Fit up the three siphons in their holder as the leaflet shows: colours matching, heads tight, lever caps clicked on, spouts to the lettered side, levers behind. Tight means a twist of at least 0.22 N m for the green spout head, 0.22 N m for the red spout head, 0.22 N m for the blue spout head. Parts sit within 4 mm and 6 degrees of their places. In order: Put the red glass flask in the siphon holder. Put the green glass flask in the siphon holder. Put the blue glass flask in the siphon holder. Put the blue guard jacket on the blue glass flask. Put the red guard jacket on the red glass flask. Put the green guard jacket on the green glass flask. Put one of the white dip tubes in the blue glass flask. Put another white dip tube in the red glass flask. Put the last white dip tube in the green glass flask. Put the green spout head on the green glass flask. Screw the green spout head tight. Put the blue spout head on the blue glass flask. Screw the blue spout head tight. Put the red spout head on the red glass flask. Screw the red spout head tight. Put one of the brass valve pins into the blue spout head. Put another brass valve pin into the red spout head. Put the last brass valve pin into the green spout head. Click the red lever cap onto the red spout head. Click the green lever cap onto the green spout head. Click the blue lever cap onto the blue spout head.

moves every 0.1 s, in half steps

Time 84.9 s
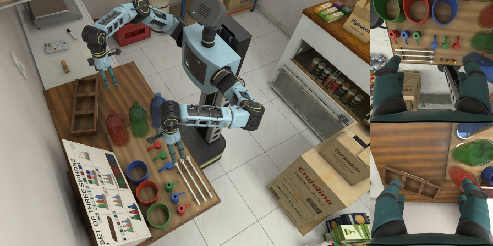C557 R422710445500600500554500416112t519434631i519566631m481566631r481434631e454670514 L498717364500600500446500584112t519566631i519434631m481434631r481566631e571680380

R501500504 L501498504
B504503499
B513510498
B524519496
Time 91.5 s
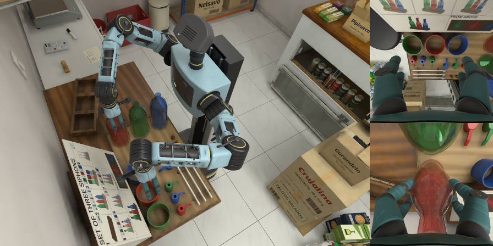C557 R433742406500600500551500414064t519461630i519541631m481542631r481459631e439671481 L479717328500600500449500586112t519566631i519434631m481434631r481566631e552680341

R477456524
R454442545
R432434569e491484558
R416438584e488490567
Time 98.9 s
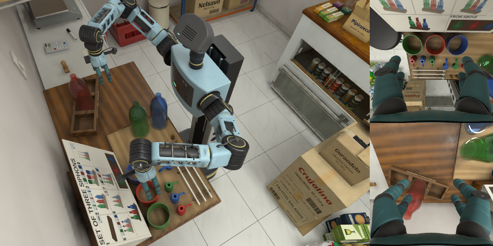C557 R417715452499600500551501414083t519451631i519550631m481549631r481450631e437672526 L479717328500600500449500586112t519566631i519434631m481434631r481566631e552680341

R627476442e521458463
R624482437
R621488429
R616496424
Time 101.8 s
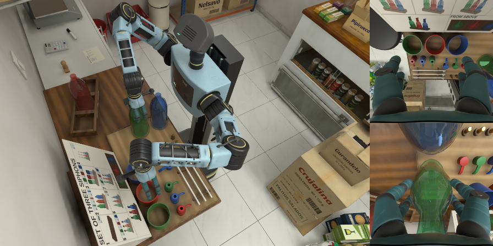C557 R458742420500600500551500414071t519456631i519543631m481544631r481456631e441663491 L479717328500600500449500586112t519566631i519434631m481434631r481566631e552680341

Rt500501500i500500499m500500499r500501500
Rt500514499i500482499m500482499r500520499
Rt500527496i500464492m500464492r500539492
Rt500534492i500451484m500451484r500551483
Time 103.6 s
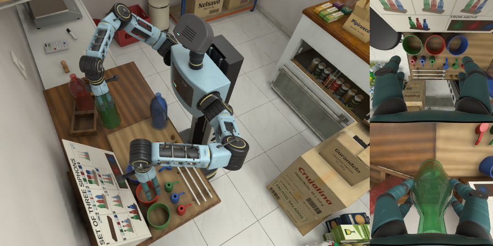C557 R418725423501600500551499414064t519460631i519541631m481541631r481459631e435669498 L479717328500600500449500586112t519566631i519434631m481434631r481566631e552680341

R366484512
R368492512
R378502512
R395510512
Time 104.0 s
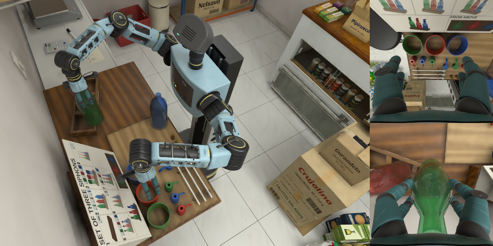C557 R396725424501600500551499414064t519460631i519541631m481541631r481459631e432675492 L478717328500600500449500586112t519566631i519434631m481434631r481566631e552680341

R417514511
R440516507
R462512506
hold
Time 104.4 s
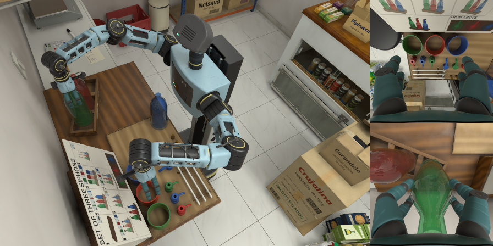C557 R384728425501600500551499414064t519460631i519541631m481541631r481459631e430681486 L478717328500600500449500586112t519566631i519434631m481434631r481566631e553680341

R494498503
hold
hold
hold
R504498501
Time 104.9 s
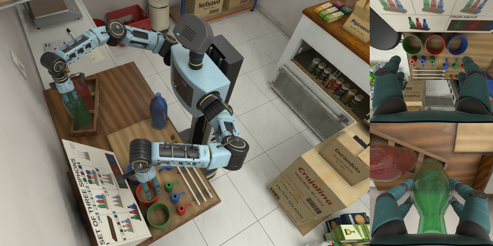C557 R383729425500600500551500414064t519460631i519541631m481541631r481459631e430681486 L478717328500600500449500586112t519566631i519434631m481434631r481566631e553680341

R506504501
R507510503
R505514503
R505516503
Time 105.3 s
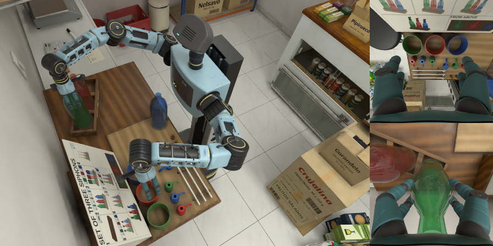C557 R383731425500600500551500414064t519460631i519541631m481541631r481459631e430682486 L478717328500600500449500586112t519566631i519434631m481434631r481566631e553680341

R505514503
R505508503
hold
hold
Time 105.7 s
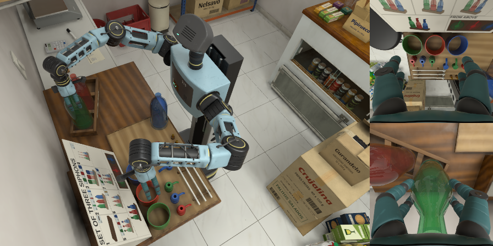C557 R383734425500600500551500414064t519460631i519541631m481541631r481459631e429682487 L478717328500600500449500586112t519566631i519434631m481434631r481566631e553680341

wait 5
R505492505
hold
hold
hold
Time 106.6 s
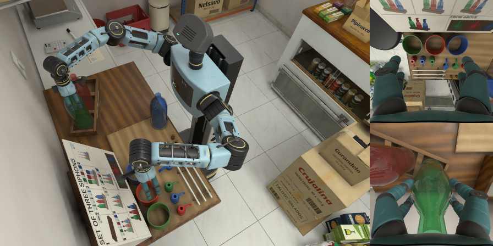C557 R383734425500600500551500414064t519460631i519541631m481541631r481459631e429682487 L478717328500600500449500586112t519566631i519434631m481434631r481566631e553680341

R505510503
R505524503
R505532503
R503532504t499524496i501462490m501462490r501538490
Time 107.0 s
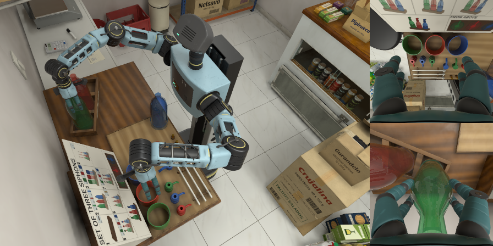C557 R383738425500600500551500414064t519460631i519541631m481541631r481459631e428683488 L478717328500600500449500586112t519566631i519434631m481434631r481566631e553680341

R503522504t500508499i500487499m500486499r500513499
Rt500499500i500501500m500501500r500499500
R505500503t500497500i500503500m500503500r500497500
Rt500495500i500505500m500505500r500496500
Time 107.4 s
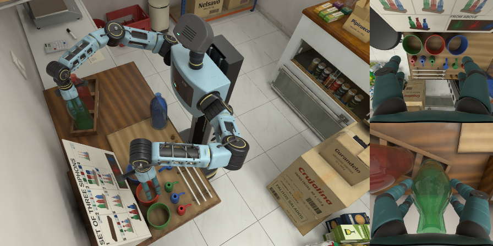C557 R383740425500600500551500414070t519457631i519543631m481544631r481456631e428684489 L479717328500600500449500586112t519566631i519434631m481434631r481566631e553680341

R502500502t500493500i500506500m500506500r500494500
Rt499495500i500504500m500504500
Rr500498500
Rt499500501
hold
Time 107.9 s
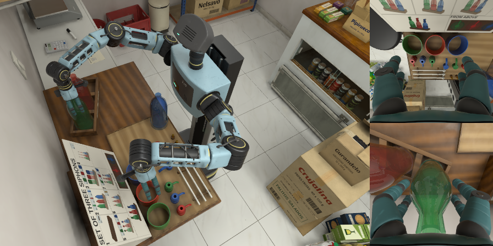C557 R383741425500600500551500414080t518452631i519547631m481548631r481452631e428685488 L479717328500600500449500586112t519566631i519434631m481434631r481566631e552680341

R503494504t500499500i500502500m500502500r500498500
R505470505
R511442508500498500500
R539420520500492500500e516454526
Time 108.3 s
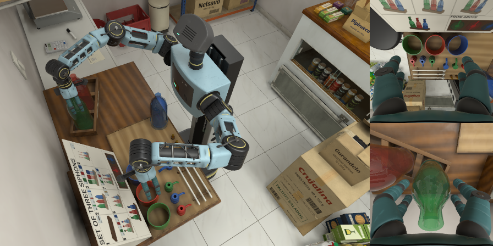C557 R384737425500600500551500414082t518451631i519549631m481549631r481451631e428683488 L479717328500600500449500586112t519566631i519434631m481434631r481566631e552680341

R572414536500486500500e521440558
R606424543500478500500
R626438544500470500500
R637452540502462498500
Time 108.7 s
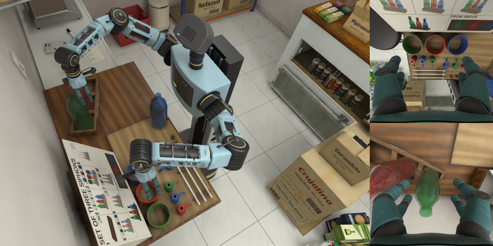C557 R398724431499600499560500420082t518451631i519549631m481549631r481450631e432673500 L479717328500600500449500586112t519566631i519434631m481434631r481566631e552680341

R641462533502456498500
R638472528502452498500
R633478522502450498500
R628484519502448498500
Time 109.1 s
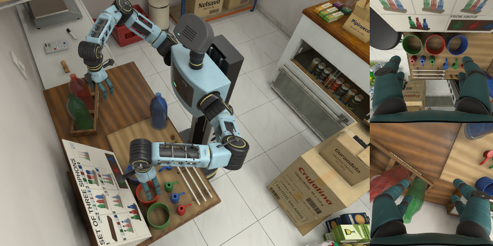C557 R417719434499600499576501435082t518451631i519549631m481550631r481450631e436669510 L479717328500600500449500586112t519566631i519434631m481434631r481566631e552680341

R626488517502448498500e515484520
R627490513501446496500e516482512
R629492511501446496500
R637494508502448498500
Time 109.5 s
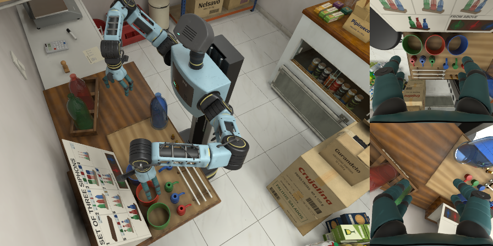C557 R440717437499600500593501463082t518451631i519549631m481550631r481450631e438666514 L479717328500600500449500586112t519566631i519434631m481434631r481566631e552680341

R643494507502450498500
R648496502502456498500
R648498500502460498500
R637500496500468498500
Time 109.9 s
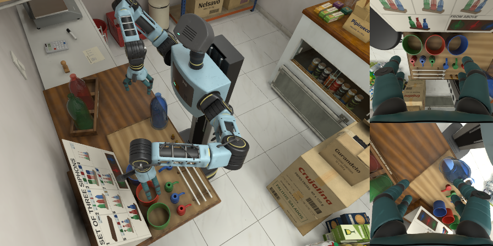C557 R463716437499600500599501488082t518451631i519549631m481550631r481450631e442662510 L479717328500600500449500586112t519566631i519434631m481434631r481566631e552680341

R622500494499476496500
R596500494499482496500
R570500494
R542500496
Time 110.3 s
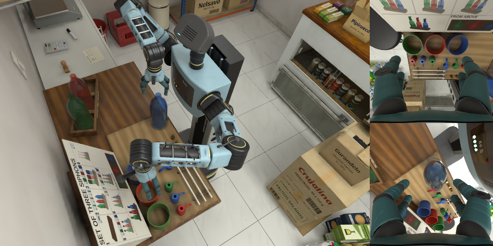C557 R480716435499600500600501499082t518451631i519549631m481550631r481450631e446658503 L479717328500600500449500586112t519566631i519434631m481434631r481566631e552680341

R522500499500496498500
R509500503500498498500
hold
hold
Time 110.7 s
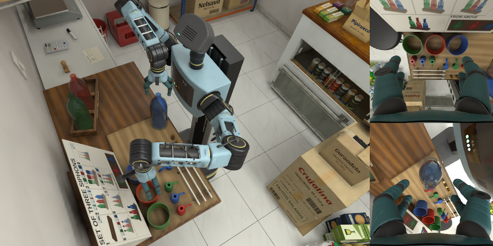C557 R482716435500600500600500501082t518451631i519549631m481550631r481450631e446657502 L479717328500600500449500586112t519566631i519434631m481434631r481566631e552680341

hold
hold
R500500502
R498500502
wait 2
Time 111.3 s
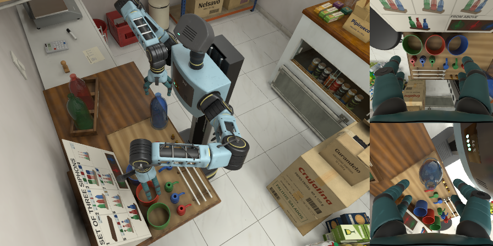C557 R482717434500600500600500501082t518451631i519549631m481550631r481450631e446658502 L479717328500600500449500586112t519566631i519434631m481434631r481566631e552680341

hold
R494490489
R488482474
R476488449
R470502434e504502449
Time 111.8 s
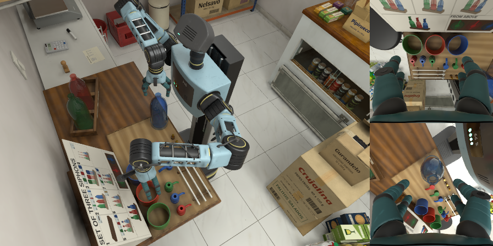C557 R481715432500600500600500501082t518451631i519549631m481550631r481450631e446658499 L479717328500600500449500586112t519566631i519434631m481434631r481566631e552680341

R470512434
R473514443
R483510466
R492504485
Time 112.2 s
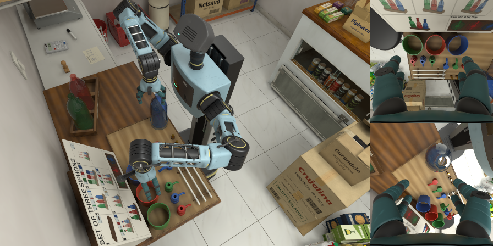C557 R476717420500600501600500501082t518451631i519549631m481550631r481450631e447658491 L479717328500600500449500586112t519566631i519434631m481434631r481566631e552680341

hold
hold
hold
hold
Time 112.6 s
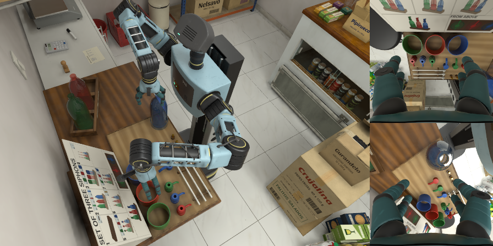C557 R475717420500600500600500501082t518451631i519549631m481550631r481450631e447658491 L479717328500600500449500586112t519566631i519434631m481434631r481566631e552680341

R494486489
R486474474
R478478461
R475490455
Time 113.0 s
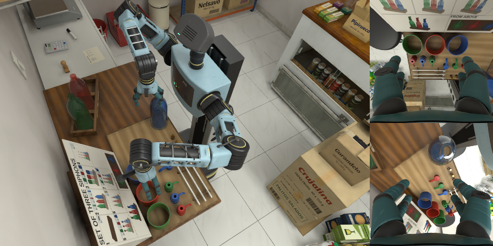C557 R473714415500600500600500501082t518451631i519549631m481550631r481450631e448659488 L479717328500600500449500586112t519566631i519434631m481434631r481566631e552680341

R481500466
hold
hold
hold
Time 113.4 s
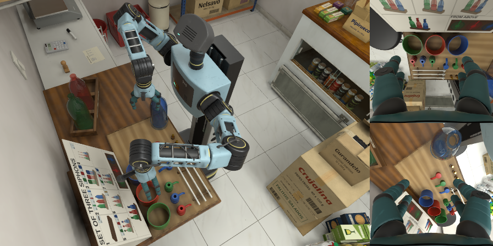C557 R471714411500600500600500501082t518451631i519549631m481550631r481450631e448660485 L479717328500600500449500586112t519566631i519434631m481434631r481566631e552680341

hold
hold
R500488502
R501480504
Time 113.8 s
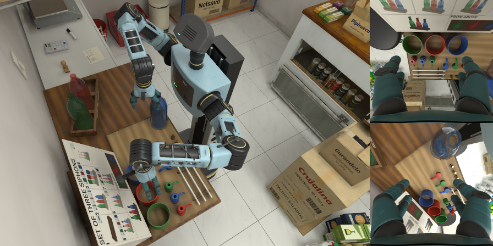C557 R471713411500600500600500501082t518451631i519549631m481550631r481450631e448660485 L479717328500600500449500586112t519566631i519434631m481434631r481566631e552680341

R499480506
R500488510
hold
hold
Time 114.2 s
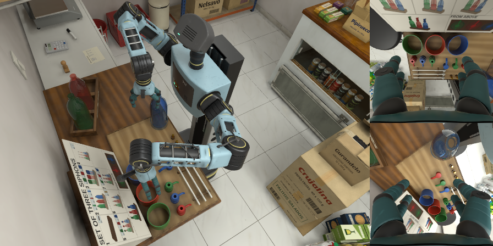C557 R470711412500600500600500501082t518451631i519549631m481550631r481450631e448659486 L479717328500600500449500586112t519566631i519434631m481434631r481566631e552680341

hold
R501498504
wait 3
R501522506496500501500
R500544510492500501500
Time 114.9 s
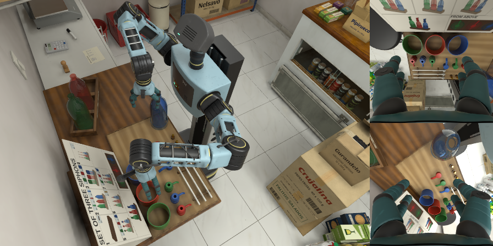C557 R470713412500600499600500501082t518451631i519549631m481550631r481450631e448659486 L479717328500600500449500586112t519566631i519434631m481434631r481566631e552680341

R500570510
R499584506
R500592502498500500500
R500592500
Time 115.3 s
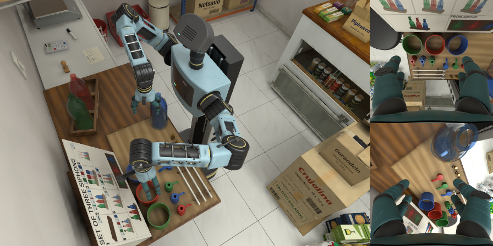C557 R470726413499600497600501501082t518451631i519549631m481550631r481450631e445662487 L479717328500600500449500586112t519566631i519434631m481434631r481566631e552680341

R500580500
R500562502t500506500i500495500m500495500r500504500
R503540504
R501522504t500506500r500504500
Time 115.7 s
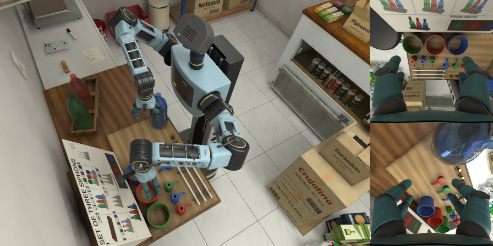C557 R470736413499600497600501501074t518456631i519546631m481546631r481453631e443664484 L479717328500600500449500586112t519566631i519434631m481434631r481566631e552680341

Rt500506500i500495500m500495500r500504500
Rt500506500i500495500m500495500r500504500
Rt500505500i500495500m500495500r500504500
Rt500505500i500495500m500495500r500504500
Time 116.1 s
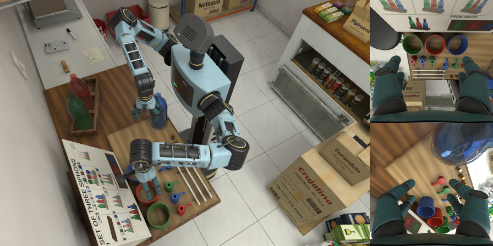C557 R470737412499600497600501501062t518462631i519541631m481541631r481457631e443665484 L479717328500600500449500586112t519566631i519434631m481434631r481566631e552680341

Rt500505500i500495500m500495500r500505500
Rt500505500i500495500m500495500r500505500
Rt500505500i500495500m500495500r500505500
Rt500505500i500495500m500495500r500505500
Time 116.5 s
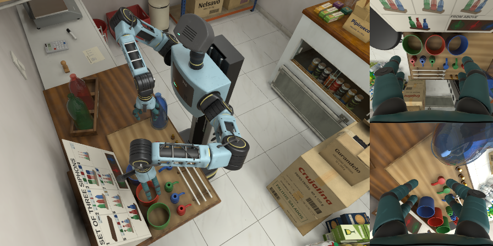C557 R470737413499600497600501501050t518469631i519535631m481535631r481463631e443665484 L479717328500600500449500586112t519566631i519434631m481434631r481566631e552680341

Rt500505500i500495500m500495500r500505500
Rt500505500i500495500m500495500r500505500
Rt500505500i500495500m500495500r500505500
Rt500484500i500512500m500511500r500491500
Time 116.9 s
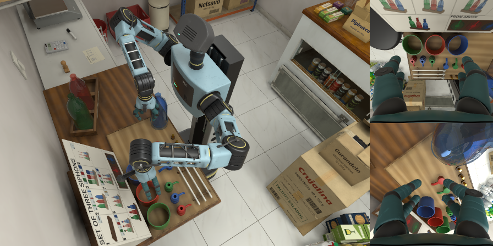C557 R470737412499600497600501501040t518474631i519530631m481530631r481468631e443665484 L479717328500600500449500586112t519566631i519434631m481434631r481566631e552680341

Rt500477500i500519500m500519500r500483500
hold
hold
hold
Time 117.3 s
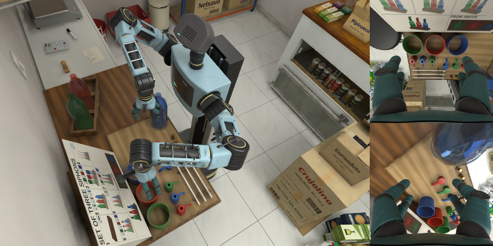C557 R470737412499600497600501501081t518451631i519548631m481549631r481451631e443665484 L479717328500600500449500586112t519566631i519434631m481434631r481566631e552680341

hold
R503482504t500499500
R503454504
R500422502
R500394502i500501500
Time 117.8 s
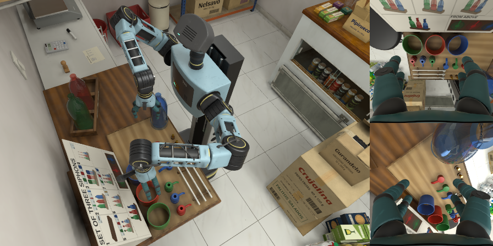C557 R470731412499600496600501501082t518451631i519549631m481549631r481451631e443663485 L479717328500600500449500586112t519566631i519434631m481434631r481566631e552680341

R501384504
R501390504e524474513
R503416504
R503450504
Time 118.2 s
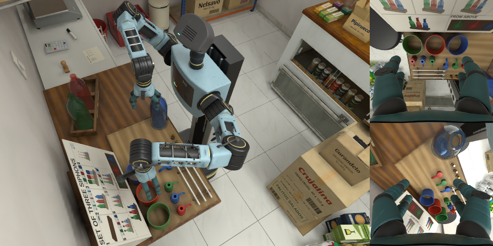C557 R470714412499600496600501501083t518451631i519549631m481549631r481451631e447659488 L479717328500600500449500586112t519566631i519434631m481434631r481566631e552679341

hold
hold
hold
hold
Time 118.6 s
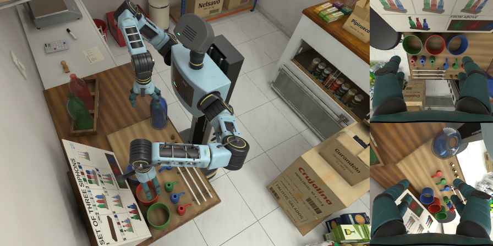C557 R470711412499600496600501501083t518451631i519549631m481549631r481451631e448659488 L479717328500600500449500586112t519566631i519434631m481434631r481566631e552679341

R509492517
R517488534500500498500
R529498558502500498500
R538514577504500499500
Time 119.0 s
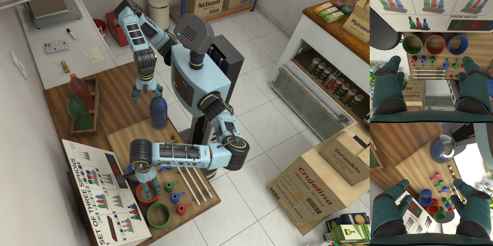C557 R473710418500600497600500501083t518450631i519549631m481549631r481451631e447658491 L479717328500600501449500586112t519566631i519434631m481434631r481566631e552679341

R544528588506500499500
R546536588506500499500
R540530577
R531522560504500499500
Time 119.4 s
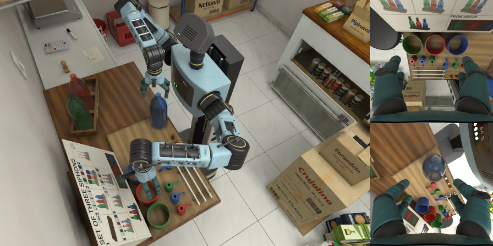C557 R479715430500600499600500501083t518450631i519549631m481549631r481451631e446657500 L479717328500600500449500586112t519566631i519434631m481434631r481566631e552679341

R520512539
hold
hold
hold
hold
